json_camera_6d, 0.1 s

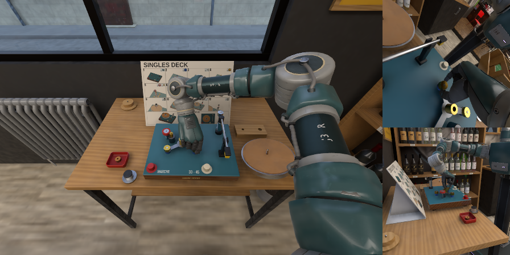R 14 74 572, 0 70 72, 30 68 -67, 14, tips 14 27 124, 15 67 126, 7 45 63, -10 43 56, -22 42 51. Base. Camera 1343, 0 -70 -71
{"arm": {"position": [0.014, 0.074, 0.572], "rotation": [0.954, -0.217, 0.207, 0.300, 0.682, -0.667], "gripper": 0.014, "thumb": [0.014, 0.027, 0.124], "index": [0.015, 0.067, 0.126], "middle": [0.007, 0.045, 0.063], "ring": [-0.010, 0.043, 0.056], "little": [-0.022, 0.042, 0.051]}, "base": [0.000, 0.000, 0.000]}

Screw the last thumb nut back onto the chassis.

{"arm": {"position": [0.014, 0.075, 0.571], "rotation": [0.727, -0.495, 0.476, 0.687, 0.518, -0.510], "gripper": 0.018, "thumb": [0.014, 0.024, 0.124], "index": [0.015, 0.070, 0.126], "middle": [0.007, 0.045, 0.064], "ring": [-0.010, 0.044, 0.055], "little": [-0.021, 0.041, 0.051]}, "base": [0.000, 0.000, 0.000]}
